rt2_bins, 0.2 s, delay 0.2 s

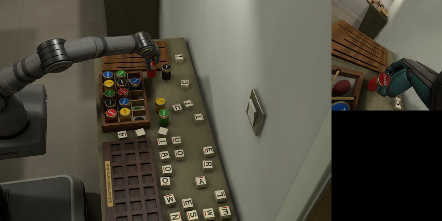R 591 186 90, 1 0 -100, 53 85 1, 32, tips 13 17 104, 18 62 105, 3 61 105. Base. Camera 409 -987 1139, 14 66 -74, 98 -17 3

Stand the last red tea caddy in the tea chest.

0 107 126 126 128 127 112 200 128 128 128 128 128 128 128 128 128 128 128 128
